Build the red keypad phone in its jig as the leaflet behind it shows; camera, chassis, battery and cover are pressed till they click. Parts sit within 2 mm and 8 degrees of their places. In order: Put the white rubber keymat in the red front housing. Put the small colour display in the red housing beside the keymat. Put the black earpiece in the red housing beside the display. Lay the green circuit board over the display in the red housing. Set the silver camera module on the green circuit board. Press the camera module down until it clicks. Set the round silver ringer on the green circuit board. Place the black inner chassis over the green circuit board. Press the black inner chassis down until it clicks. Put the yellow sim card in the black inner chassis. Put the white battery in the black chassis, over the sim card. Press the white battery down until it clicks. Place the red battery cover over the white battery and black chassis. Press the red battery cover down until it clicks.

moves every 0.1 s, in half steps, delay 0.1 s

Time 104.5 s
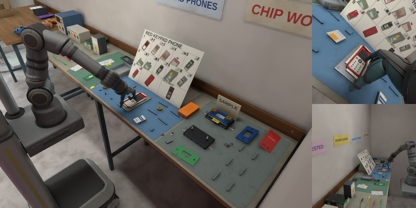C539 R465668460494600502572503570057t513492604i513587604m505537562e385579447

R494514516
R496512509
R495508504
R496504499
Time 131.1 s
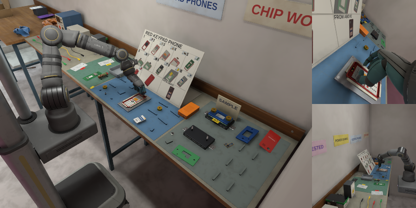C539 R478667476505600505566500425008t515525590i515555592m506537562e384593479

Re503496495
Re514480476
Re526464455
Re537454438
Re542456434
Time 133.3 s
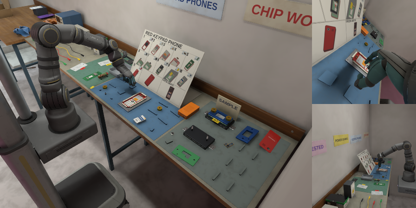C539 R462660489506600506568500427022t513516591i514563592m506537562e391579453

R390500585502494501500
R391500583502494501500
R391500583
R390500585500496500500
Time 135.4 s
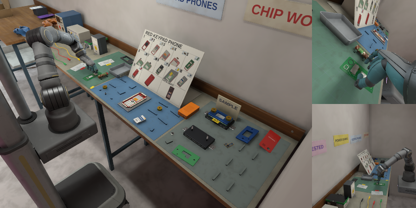C539 R403670536507599508575500433022t513516591i514563592m506537562e371593476

R512522511
R513526509501500498500
R510526507
R505520503
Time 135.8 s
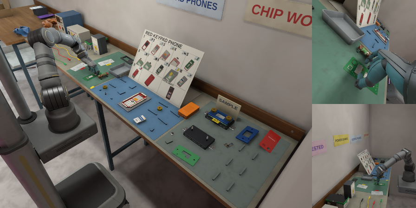C539 R404673537507599508574500433022t513516591i514563592m506537562e371595478

R502512501
hold
hold
hold
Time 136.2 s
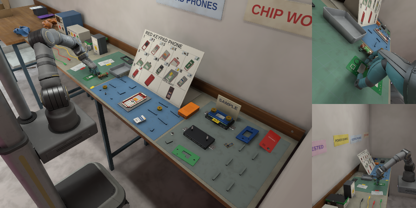C539 R404676538507599508575500433022t513516591i514563592m506537562e371596479

Rt500503500i500497500
Rt501505500i501495500
R503500499
Ri501495500
Rt500502500i500495500
Rt500498500i500499500
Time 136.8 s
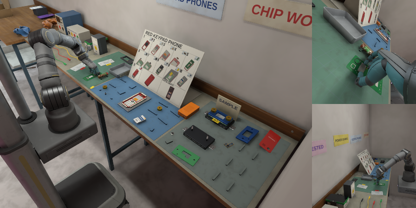C539 R405676538507599508575500433015t514519591i514558592m506537562e371596479

Rt500501499i500497499m500500499
Rm500500497
Rt500505499i500496499
Rm500500497
Rm500500497
Rt500504499
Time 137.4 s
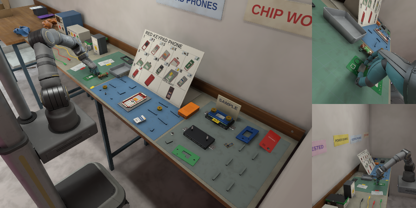C539 R404676538507599508575500433015t514519591i514558592m506537559e371596479

Rm500500497
hold
hold
R503490499
R503476499
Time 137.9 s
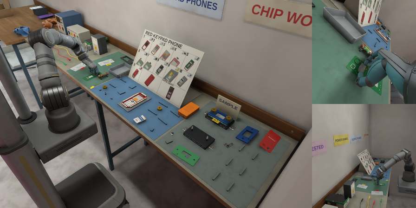C539 R404676538507599508575500433015t514520591i514558592m506537555e371596479

R503452499
R506434494
R521424480
R540424462500502500500
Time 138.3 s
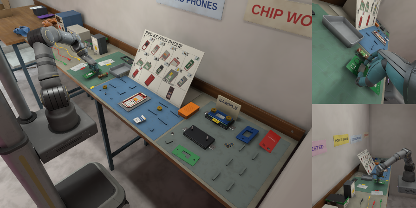C539 R405668538507599508575500433015t514520591i514558592m506537555e372594477

R566446438500504500500
R586470423
R596490411
R600498408498504499500
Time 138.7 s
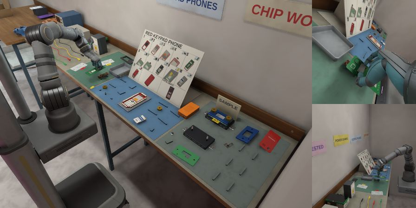C539 R413660529507599509574500432015t514520591i514558592m506537555e376587469

R599500407
R599500407500504500500
R600498406
R600498406500504500500
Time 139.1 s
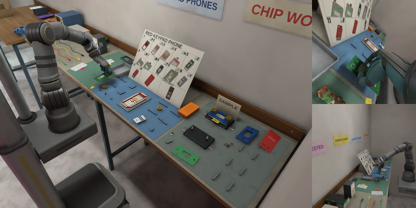C539 R429660514508599508573500431015t514520591i514558592m506537555e384581458

R601500407
R600500408498504499500
R599500407
R599498407500504500500
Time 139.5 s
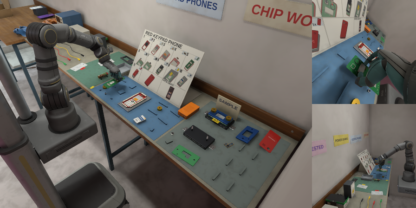C539 R445660498508599508571500430015t514520591i514558592m506537555e390578448

R598498409
R596500411500504500500
R588508419
R575520428
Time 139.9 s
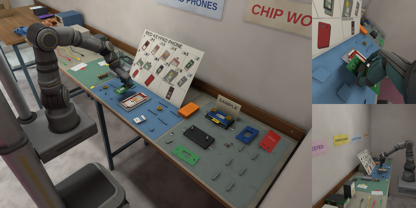C539 R463660481507599508570501428015t514520591i514558592m506537555e394577442

R556534446
R538544465
R522542481e494508552
R514534490e494508544
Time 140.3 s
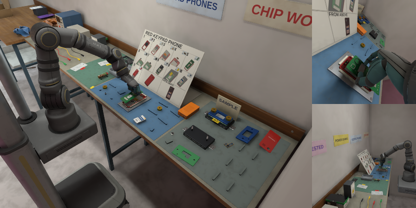C539 R472664473507599508570501428015t514520591i514558592m506537555e394578445

R506520494
R502510497
Ri501495498m500501499
hold
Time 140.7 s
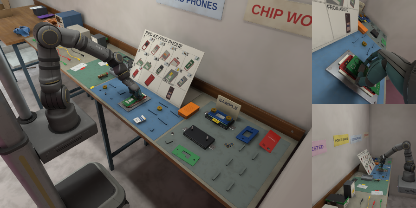C539 R473669471508599508569500428015t514520591i514558592m506537555e394579450

hold
hold
hold
R507500504493502503500
R510504509491502506500
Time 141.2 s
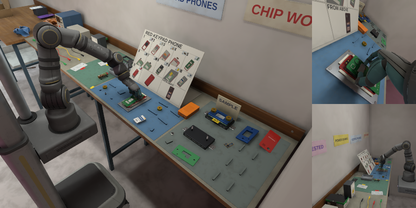C539 R473669471508599508569500428015t514520591i514557592m506538554e394579451

R513508513487502508500
R511512512490500508500
R509512508
R505512503
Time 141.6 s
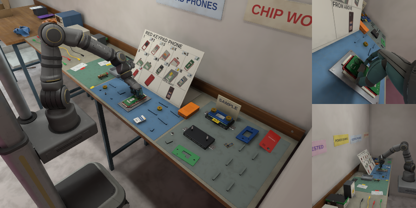C539 R475670473504600502569499427015t514520591i514557592m506538554e394581458

R503510499
R501508498
hold
hold
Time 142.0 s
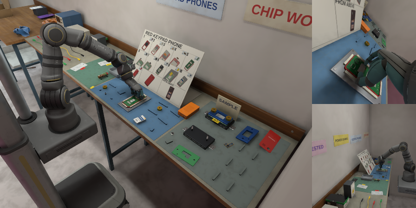C539 R475672473503600501569499428015t514520591i514557592m506538554e395582461

hold
Rt500503499i501496499
Rt500501500i500499500
Rt500499500i500501500
Rt500498500i500502500
Rt500497500i500503500
Rt500498500i499503500m500499503
Rm500500505
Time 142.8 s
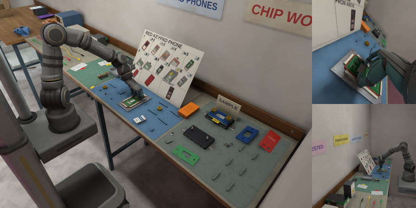C539 R475672473503600501569499428018t514518591i514559592m506538554e395582461

Rm500500505
Rm500500505
R502494501
R502488501i500500499
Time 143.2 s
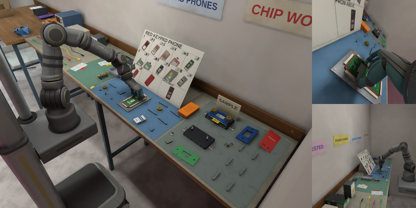C539 R475672473503600501569499428020t514517591i514561592m506537560e395582461

R501478498t500501499m500500501
R498474496
R494474494
R494480494
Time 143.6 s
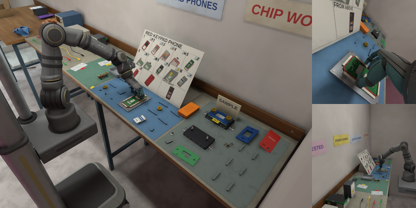C539 R475669473503600501569499428019t514517590i514561591m506537562e394581459

R496488495
R499494497
hold
hold
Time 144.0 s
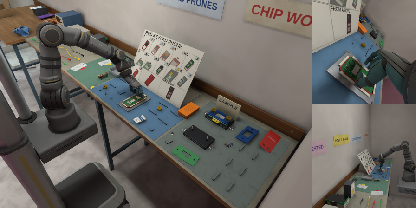C539 R474667472503600501569499428019t514518590i514561591m506537562e394580455

hold
R488498504t501505500i501495500
R471496507500502500500
R449494511
R429496515503504499500t500502500i500497500
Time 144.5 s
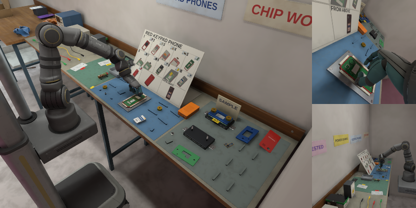C539 R472666473503600501569499428014t514521590i514558591m506537562e394580454

R407498519503504499500
R389500524503506499500i499500500
R378498527503506499500t500504498i501494498m500500499
R376498527503508499500t500501500i500500501m500500501
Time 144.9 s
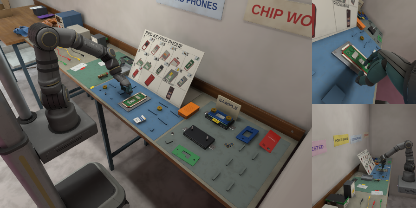C539 R458666476504600503567499426010t514523590i514555591m506537562e394578442

R382500524t501504499i501495499m500499500
R395502523502506501500t500499501i500502501m500500501
R413504518502504501500
R429508515502504501500i499503501
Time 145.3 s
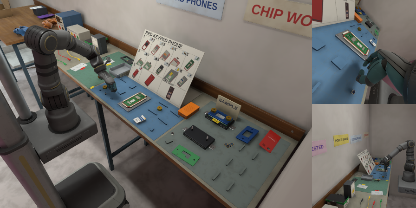C539 R439666481506600504565499424006t515526590i515552591m506537562e395577435

R447512510
R466516508
R481512504
hold
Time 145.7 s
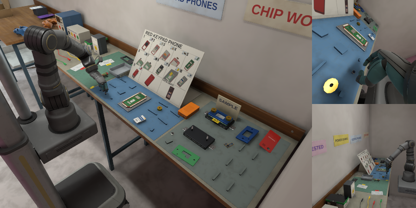C539 R429668483506600505563500423009t515524590i514555592m506537562e394577436

hold
R502500501
hold
hold
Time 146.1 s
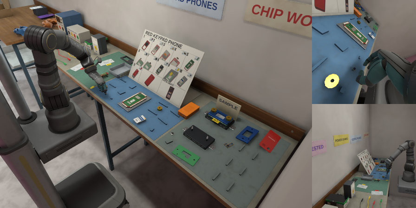C539 R427668483505600505563500423009t515524590i514555592m506537562e394577437

R507506504
R512514508500502500500
R513524509
R513530509
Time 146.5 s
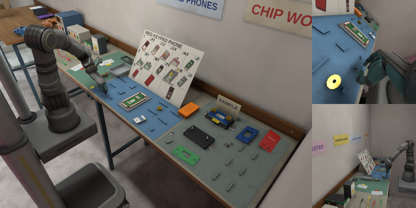C539 R428669484505600505563500422009t515524590i514555592m506537562e393577438

R510528507
R507522504
R503512502500500500500
hold
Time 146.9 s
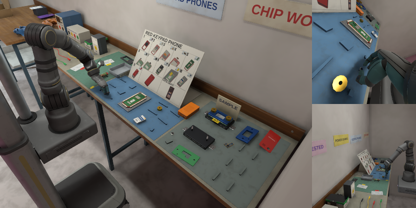C539 R430674485505600504563500422009t515524590i514555592m506537562e391578444

hold
hold
Rt500505500i501495500
hold
Ri501495500
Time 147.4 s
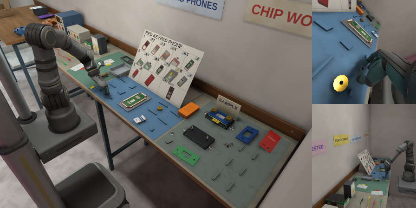C539 R430675485505600504562500422006t515526590i515553592m506537562e390578445

Ri500495500
Ri500495500
Rt500501500i500495500
Rt500503500i501495499
